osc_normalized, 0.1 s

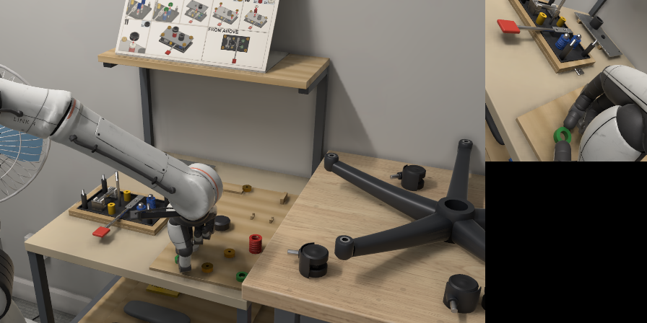R 430 -197 9, 3 2 -100, 81 58 4, 9, tips 25 43 155, 25 85 157, 9 62 105, -14 57 94, -30 56 85. Base. Camera -494 -786 785, 81 39 -44, 43 -90 1

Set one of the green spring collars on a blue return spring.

[0.000, 0.000, 0.000, 0.000, 0.000, 0.000, 0.94, 0.000, 0.000, 0.000, 0.000, 0.000, 0.000, 0.000, 0.000, 0.000, 0.000, 0.000, 0.000, 0.000, 0.000, 0.000, 0.000, 0.000, 0.000]
